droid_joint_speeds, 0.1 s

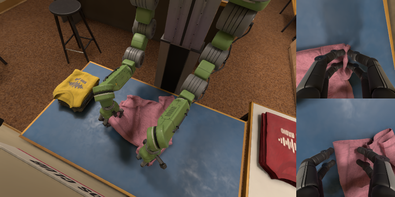R joints -2 -4 48 65 126 139 -30, 512 -181 853, 0 -1 -100, -93 36 0, 58, tips 19 -37 147, 18 37 146, -18 37 147, -18 -36 146. L joints -12 20 32 50 144 114 -56, 627 75 857, 15 -6 -99, 85 -50 16, 0, tips 18 9 144, 18 -7 144, -18 -10 145, -18 6 143. Torso joints 723. Base. Camera 763 94 1615, -51 -17 -85, -40 91 6

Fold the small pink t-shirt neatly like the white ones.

[0.00, 0.03, -0.11, 0.02, 0.09, -0.12, 0.09, 0.54, 0.000, 0.000, 0.000, 0.000, 0.000, 0.000, 0.000, 0.000, 0.000, 0.000, 0.000, 0.000, 0.00, 0.00, 0.00, 0.00, 0.00, 0.00, 0.00, 1.00, 0.000, 0.000, 0.000, 0.000, 0.000, 0.000, 0.000, 0.000, 0.000, 0.000, 0.000, 0.000, 0.000, 0.000, 0.000, 0.00]
